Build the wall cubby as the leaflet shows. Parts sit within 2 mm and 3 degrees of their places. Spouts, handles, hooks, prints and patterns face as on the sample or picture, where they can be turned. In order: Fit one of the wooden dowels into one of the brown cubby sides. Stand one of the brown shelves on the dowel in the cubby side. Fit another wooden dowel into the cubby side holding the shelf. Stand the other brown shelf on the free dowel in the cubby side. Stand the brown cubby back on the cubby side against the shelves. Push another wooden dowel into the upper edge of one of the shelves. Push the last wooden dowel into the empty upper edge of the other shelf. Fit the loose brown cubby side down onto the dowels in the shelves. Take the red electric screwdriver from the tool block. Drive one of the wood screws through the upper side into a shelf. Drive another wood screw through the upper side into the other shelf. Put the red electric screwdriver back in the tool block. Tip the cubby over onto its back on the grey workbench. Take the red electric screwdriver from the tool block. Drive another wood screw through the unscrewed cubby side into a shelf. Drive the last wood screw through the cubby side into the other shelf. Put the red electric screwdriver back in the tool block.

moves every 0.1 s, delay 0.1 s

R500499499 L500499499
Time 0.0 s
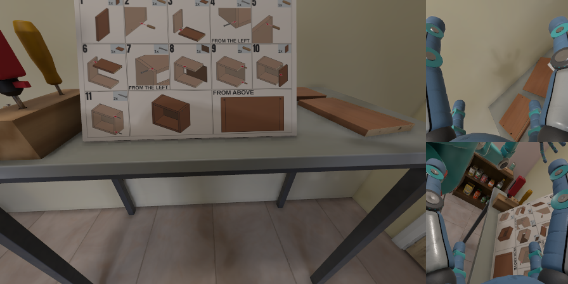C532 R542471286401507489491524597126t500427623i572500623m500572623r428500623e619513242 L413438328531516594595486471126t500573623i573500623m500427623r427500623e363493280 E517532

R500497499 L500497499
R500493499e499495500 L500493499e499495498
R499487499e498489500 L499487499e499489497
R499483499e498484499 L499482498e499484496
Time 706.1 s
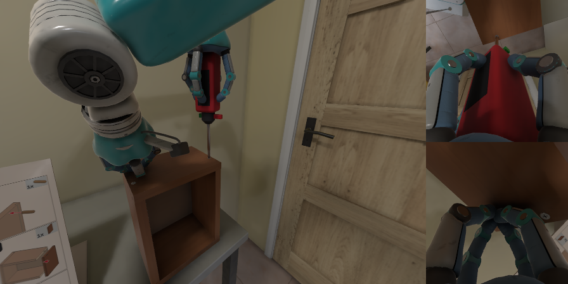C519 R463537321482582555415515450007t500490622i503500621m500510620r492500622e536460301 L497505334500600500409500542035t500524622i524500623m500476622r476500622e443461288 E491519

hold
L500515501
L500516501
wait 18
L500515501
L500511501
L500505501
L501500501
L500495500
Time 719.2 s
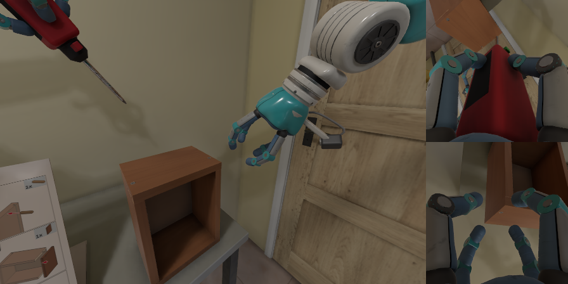C519 R517529324451582530414460470046t500470623i530500623m500530624r471500623e609458296 L444479313537582543425500566035t500524622i524500623m500476622r476500622e368461253 E491519

R500479499e507502500 L501478499e502495507
R500473499e507498499 L500472499e503491507
R500478498e505496499 L500477498e502491505
R500483499e503496500 L500482498e501491503
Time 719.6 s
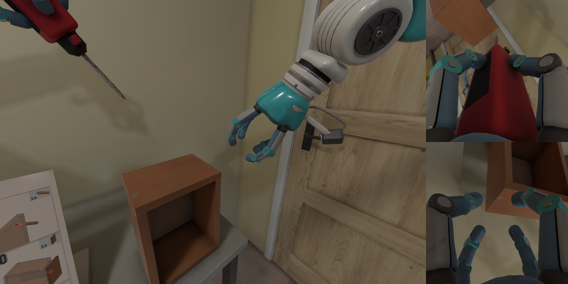C519 R517527324451582530414460470046t500470623i530500623m500530624r471500623e612466296 L444477313537582543425499566035t500524622i524500623m500476622r476500622e369466256 E491519

R500484499e502495500 L500483499e500491503
R500480499e503494500 L500480499500500499500e501488503
R500478499e503495500 L500478498e501486503
R500481499e503497499 L501481498e501487503
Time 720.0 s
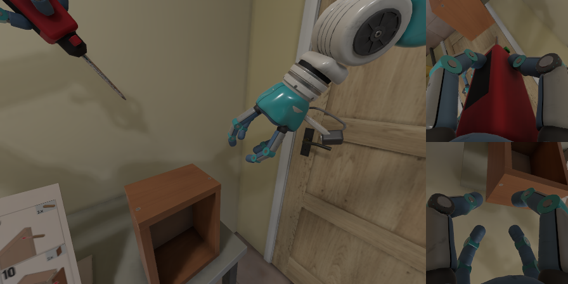C519 R517528324451582530414460469046t500470623i530500623m500530624r471500623e613471296 L444478313538582543425500566035t500525622i524500623m500476622r476500622e370469257 E491519

R501489499e502504499 L501488498e502492503
Re502508499 Le500500501
hold
hold
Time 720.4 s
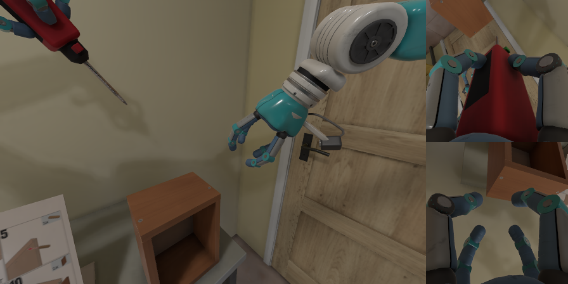C519 R517530324451582530414460469046t500470623i530500623m500530624r471500623e614477296 L444480313538582543425500566035t500525622i524500623m500476622r476500622e370472257 E491519

hold
R500498498
B496500500
B486500500
B472500500
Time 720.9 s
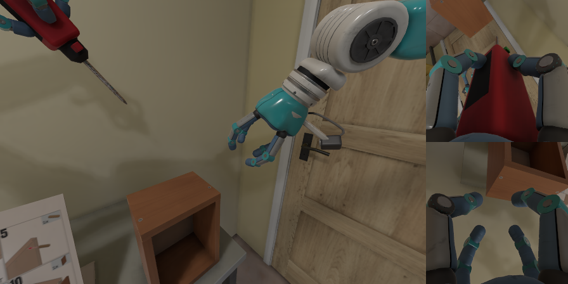C519 R517530324451582530414460470046t500470623i530500623m500530624r471500623e614477294 L444480313538582543425500566035t500525622i524500623m500476622r476500622e370471255 E491519

B459500500
B449500500
B444500500
B443500501
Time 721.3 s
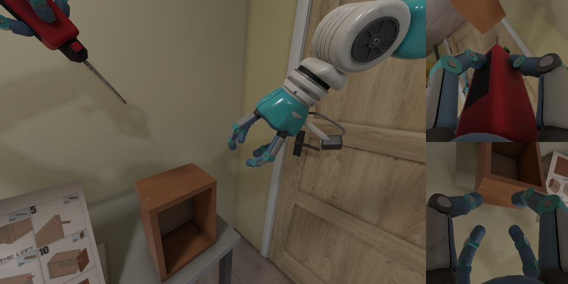C519 R517529324451582530414460469046t500470623i530500623m500530624r471500623e614477293 L444479312538582543425500566035t500524622i524500623m500476622r476500622e370471255 E491519

B446500501
B453500501
B465500501
B480500501
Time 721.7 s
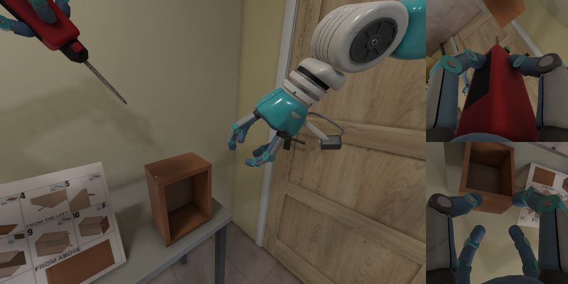C519 R517529324451582530414460469046t500470623i530500623m500530624r471500623e613477297 L444479313538582543425500566035t500524622i524500623m500476622r476500622e370472259 E491519

B492500503
B498500509
B500500519
B501500529
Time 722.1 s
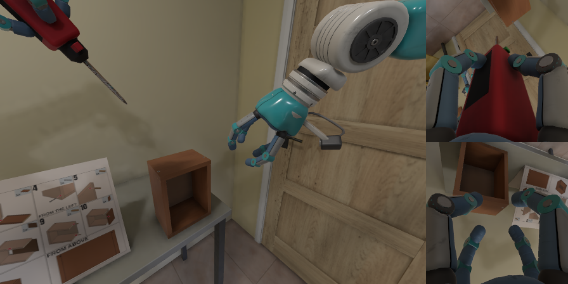C519 R517530324451582530414460470046t500470623i530500623m500530624r471500623e613477296 L444480313538582543425500566035t500525622i524500623m500476622r476500622e370471255 E491519

B501501537
R499498499 L499497498 B500503545
B500504554
B501505563
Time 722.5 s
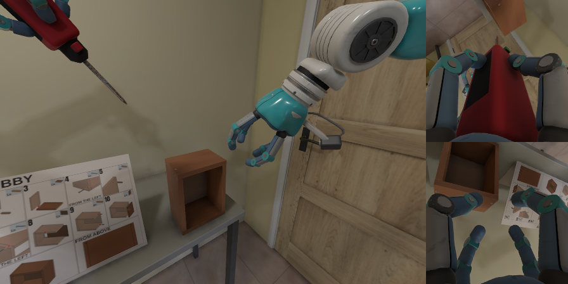C519 R517530324451582530414460469046t500470623i530500623m500530624r471500623e611477299 L444479313538582543425500566035t500524622i524500623m500476622r476500622e369472255 E491519

L499498498 B501507568
B500509570
R500499499 B500512572
B500514575
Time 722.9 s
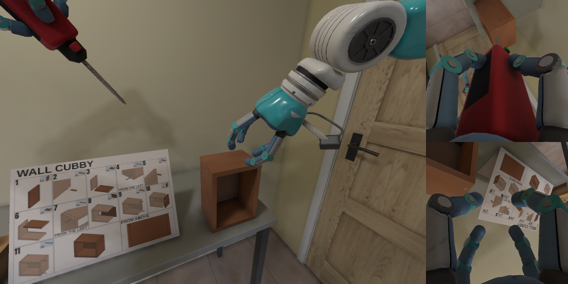C519 R517530324451582530414460469046t500470623i530500623m500530624r471500623e613477296 L444479313538582543425500566035t500524622i524500623m500476622r476500622e370472258 E491519

B499516573
R500499500 B498519571
B497522572
L500498499 B497525571
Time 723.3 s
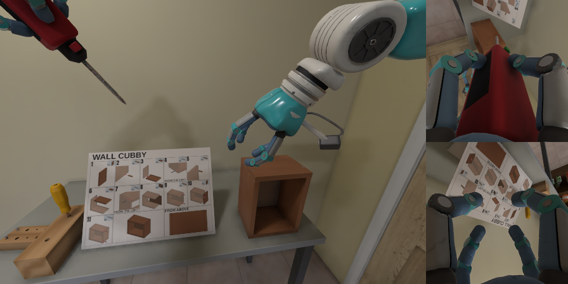C519 R517530324451582530414460469046t500470623i530500623m500530624r471500623e611477299 L444479313538582543425500566035t500524622i524500623m500476622r476500622e369472254 E491519

B498528571
R499499500 B499530569
B500532559
B501534550
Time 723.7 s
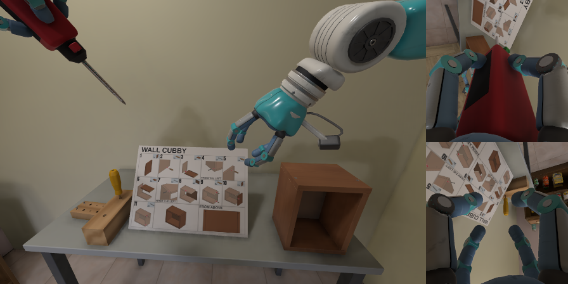C519 R517530324451582530414460469046t500470623i530500623m500530624r471500623e612477298 L443480313538582543425500566035t500525622i524500623m500476622r476500622e369472255 E491519

B502536545
B504538538
B505539525
R500499501 B505540507
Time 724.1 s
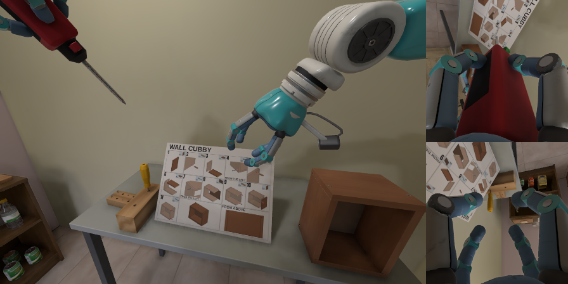C519 R517530324451582530414460469046t500470623i530500623m500530624r471500623e613477297 L443479313538582543425500566035t500524622i524500623m500476622r476500622e369472257 E491519

L503498500 B507541495
B514541495
B525541487
R499500502 B537541481
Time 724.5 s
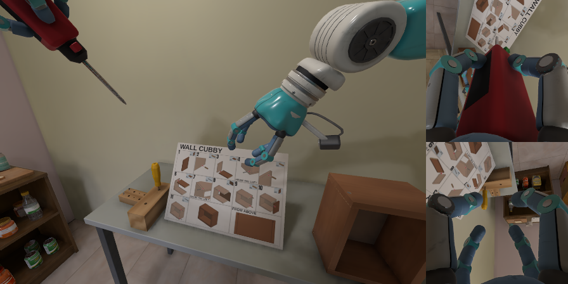C519 R517529324451582530414460469046t500470623i530500623m500530624r471500623e612477299 L444479313538582543425500566035t500524622i524500623m500476622r476500622e369472260 E491519

L500500507 B548540479
B557539479
B563538479
B566536478
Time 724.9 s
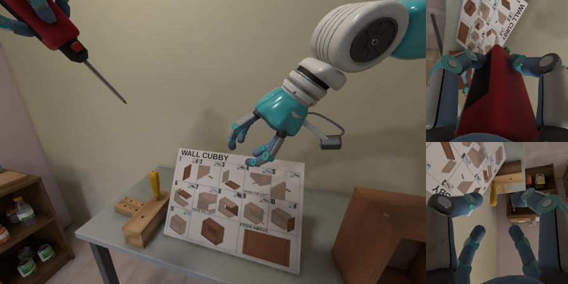C519 R517530324451582530414460469046t500470623i530500623m500530624r471500623e613477296 L444479313538582543425500566035t500524622i524500623m500476622r476500622e370471257 E491519

B567535478
B564534478
B559534478
B552533477
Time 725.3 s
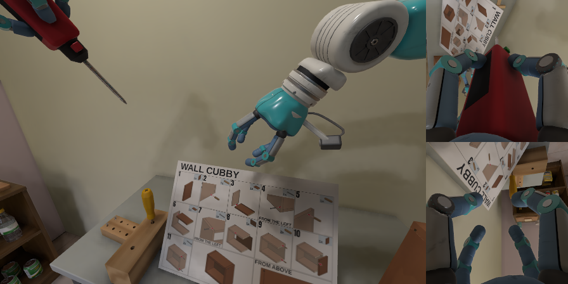C519 R517530324451582530414460470046t500470623i530500623m500530624r471500623e614477295 L444480313538582543425500566035t500525622i524500623m500476622r476500622e370471256 E491519

B542532477
B529532476
B517532476
hold
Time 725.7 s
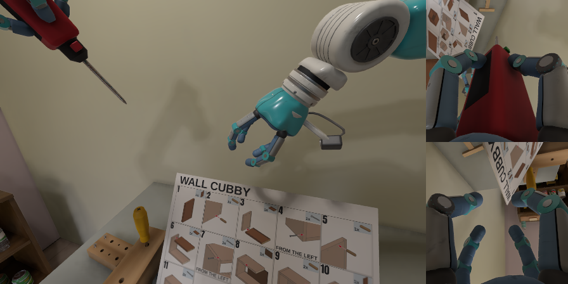C519 R517530324451582530414460469046t500470623i530500623m500530624r471500623e614477294 L444480313538582543425500566035t500524622i524500623m500476622r476500622e370471257 E491519

hold
hold
hold
hold
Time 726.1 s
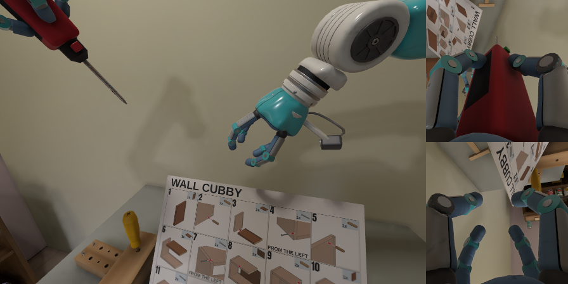C519 R517530324451582530414460469046t500470623i530500623m500530624r471500623e614477296 L444479313538582543425500566035t500524622i524500623m500476622r476500622e370471258 E491519

hold
hold
hold
hold
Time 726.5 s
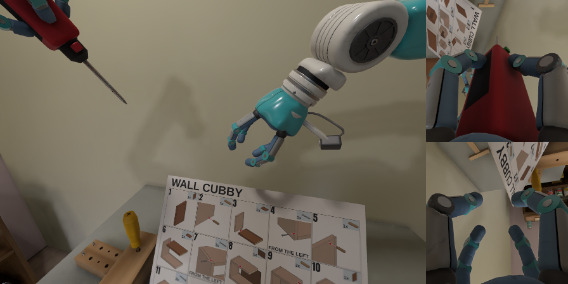C519 R517530324451582530414460469046t500470623i530500623m500530624r471500623e613477296 L444479313538582543425500566035t500524622i524500623m500476622r476500622e370471258 E491519

B500500500
E487503
E461510
R502498498 L502497498 E426519
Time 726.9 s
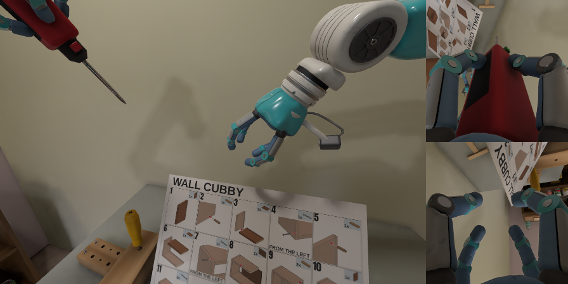C520 R515529324450582529415460467046t500470623i530500623m500530624r471500623e612477299 L442479311537582544423500564035t500524622i524500623m500476622r476500622e369471254 E490520

R502500501 L502499502 E395527
E374531
L501497497 E369533
R501497497 L501496495 E379530
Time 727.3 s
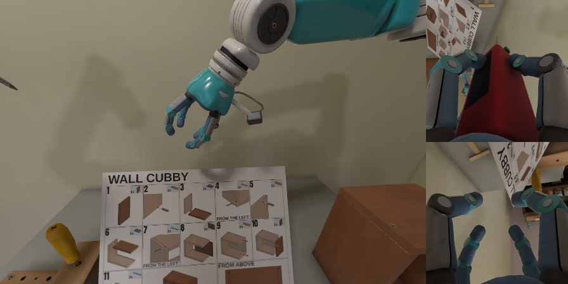C526 R473527322443582505437460434046t500470623i530500623m500530624r471500623e572475340 L413477279515582555403500525035t500524622i524500623m500476622r476500622e372469196 E464526

R499498498 L500497496 E404524
E440515
hold
hold
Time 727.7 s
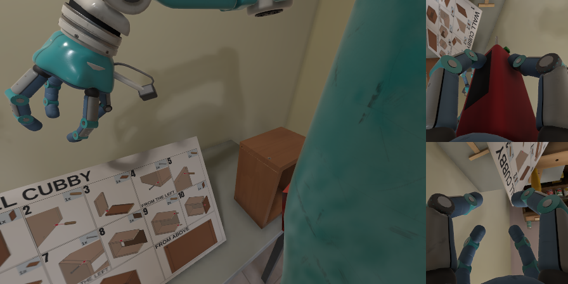C532 R439525305446582482467460415046t500470623i530500623m500530624r471500623e523473360 L400475242492582557401500486035t500524622i524500623m500476622r476500622e394467150 E442532

hold
hold
hold
hold
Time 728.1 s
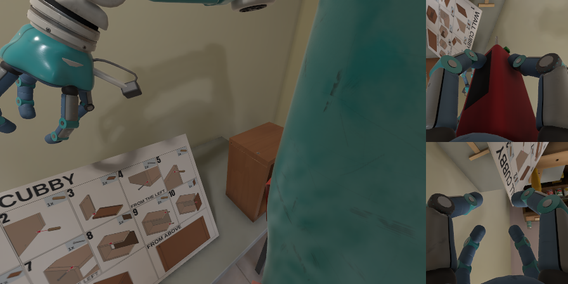C532 R437525304446582481469460414046t500470623i530500623m500530624r471500623e520473360 L400475240491582557401500484035t500524622i524500623m500476622r476500622e396467148 E440532

R507502512501501498500
R514505526503503497500
R519508537504504496500
R522510543504504494500
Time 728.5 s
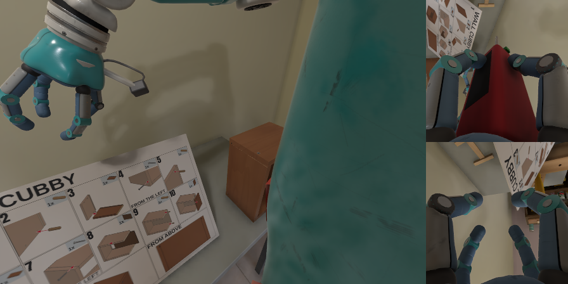C532 R442528314449585486465464414046t500470623i530500623m500530624r471500623e527471362 L400475240491582557401500484035t500524622i524500623m500476622r476500622e396467148 E440532

R523510546505504494500
R523511547505505494500
R523511547505505494500
R523510547505505494500
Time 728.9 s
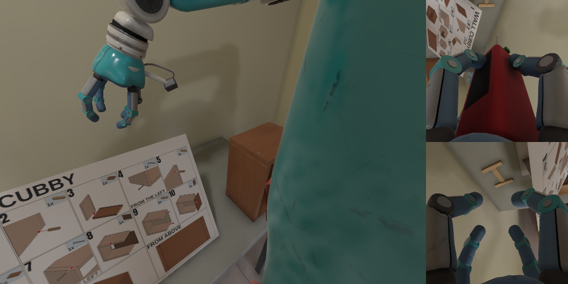C532 R451532332455589494457473414046t500470623i530500623m500530624r471500623e540468364 L400475240491582557401500484035t500524622i524500623m500476622r476500622e396467148 E440532

R523510547505505493500
R523511546505505493500
R523511546505504494500e516495499
R524510546506504495500e513494498
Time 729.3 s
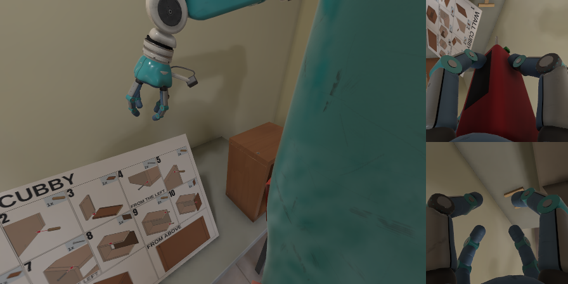C532 R461538352464593503449483416046t500470623i530500623m500530624r471500623e548466363 L400475240491582557401500484035t500524622i524500623m500476622r476500622e396467147 E440532

R527510545507504495500
R530511542507504496500
R534511539508503498500
R537512537509502499500
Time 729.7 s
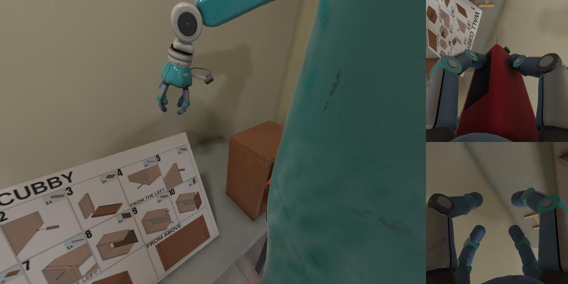C532 R475543374471594516443496418046t500470623i530500623m500530624r471500623e556464362 L400474240491582557401500484035t500524622i524500623m500476622r476500622e396466148 E440532

R540511533511502501500
R543511530512501502500
R546512526512500503500
R547511523513499504500
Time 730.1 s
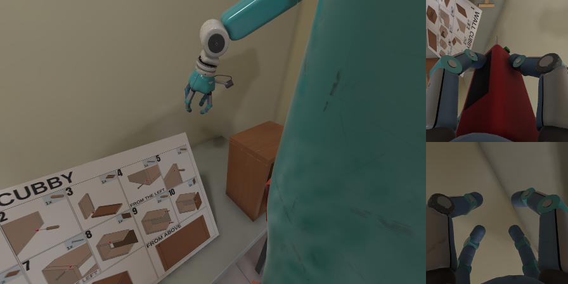C532 R490547387470590530441507419046t500470623i530500623m500530624r471500623e568461359 L400474240491582557401500484035t500524622i524500623m500476622r476500622e396466148 E440532

R548511519513498505500
R547510515513497506500
R543509513512497506500
R538507512511498505500
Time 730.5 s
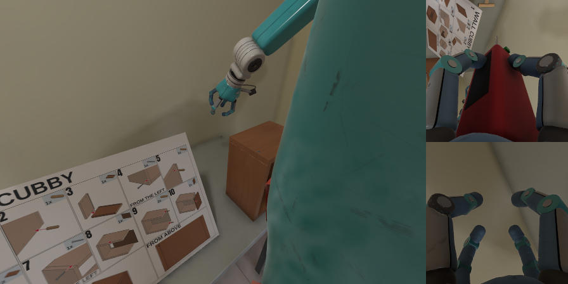C532 R510552395462580546443519420046t500470623i530500623m500530624r471500623e578457354 L400474240491582557401500484035t500524622i524500623m500476622r476500622e396466148 E440532

R535507511511499504500
R535507511510498504500
R536507510510498505500
R539508509511498505500e509507498
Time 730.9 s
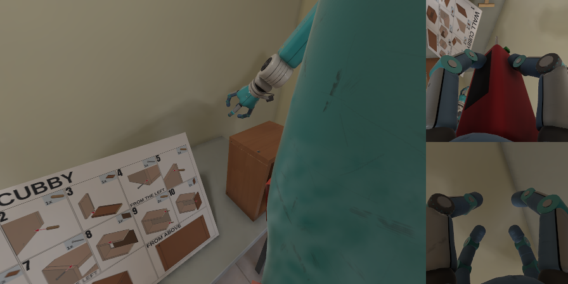C532 R528556401456568558443529423046t500470623i530500623m500530624r471500623e582457352 L400474240491582557401500484035t500524622i524500623m500476622r476500622e396466148 E440532

R544510505513497505500e509512499
R555515502515496505500
R555516491514495504500
R550513482513495502500
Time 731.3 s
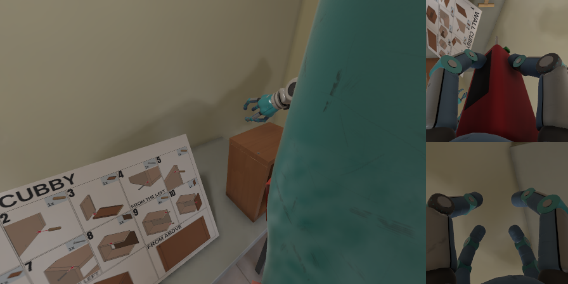C532 R545562403449555566445538426046t500470623i530500623m500530624r470500623e586464351 L400475240491582557401500484035t500524622i524500623m500476622r476500622e396467147 E440532

R544513472512496500500 L500498499
R539512465510496498500
R534510459508496497500
R530509456507497496500
